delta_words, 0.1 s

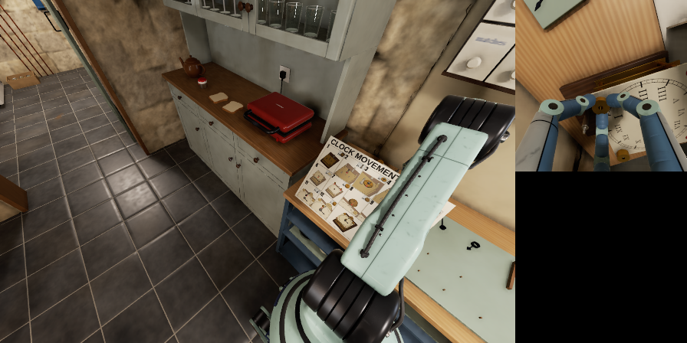R 622 618 499, 0 100 0, -95 0 30, 18, tips 0 -17 146, 15 8 146, -14 10 146. Base. Camera 1529, 0 75 66, 100 0 0

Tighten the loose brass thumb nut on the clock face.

R right 1 up 1 cw 27 close 15t500513493i482490490m518487489 B500500500
